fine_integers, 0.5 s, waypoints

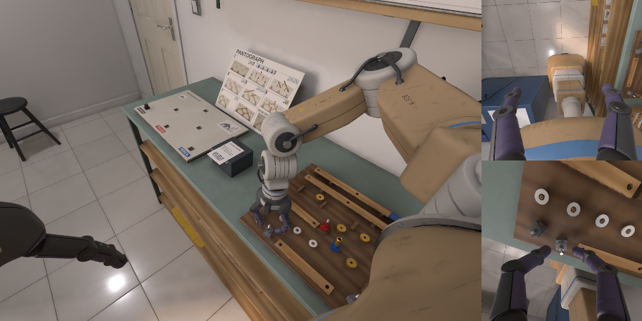R 311 -356 55, 0 0 -100, -94 -33 0, 34, tips 0 -26 146, 0 25 147. L 280 48 352, 0 0 -100, 0 -100 0, 126, tips 0 75 146, 0 -74 147. Base. Head -40 42. Camera 81 -56 636, 57 -48 -67, -64 -77 0
31064,-35556,5457,25644,-18129,10,3368,0,-2552,14588,0,2476,14652,27980,4799,35206,-31399,-12,40,12610,0,7456,14602,0,-7401,14657,0,0,0,-6995,7348

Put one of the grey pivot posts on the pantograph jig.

31096,-35545,3181,25663,-18147,41,3356,0,-2512,14604,0,2541,14690,27998,4805,35198,-31399,-11,34,12610,0,7456,14602,0,-7401,14657,-18,-1,0,-6982,7349
